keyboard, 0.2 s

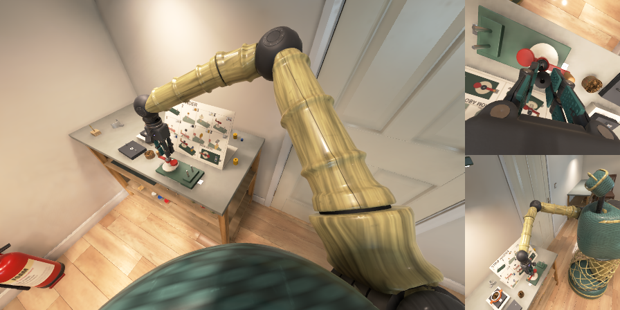R -318 517 541, 2 100 0, -93 1 37, 25. Base. Camera 635, 0 71 70, 100 0 0

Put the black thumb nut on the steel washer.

> s8 x10
